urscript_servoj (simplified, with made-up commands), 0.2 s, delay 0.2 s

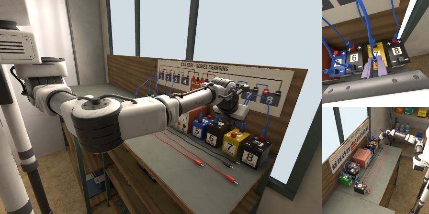R joints 84 89 -83 84 89 -51 -2, 827 -391 157, 71 1 -70, 2 -100 1, 13. Torso joints 656. Base. Camera 236 -636 410, 59 74 -33, 79 -61 4
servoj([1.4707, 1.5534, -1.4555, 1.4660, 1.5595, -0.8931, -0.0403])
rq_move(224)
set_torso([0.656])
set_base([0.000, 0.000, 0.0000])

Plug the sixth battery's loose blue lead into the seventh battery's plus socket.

servoj([1.4735, 1.5375, -1.4606, 1.4634, 1.5570, -0.8921, -0.0486])
rq_move(254)
set_base([0.000, 0.000, 0.0001])
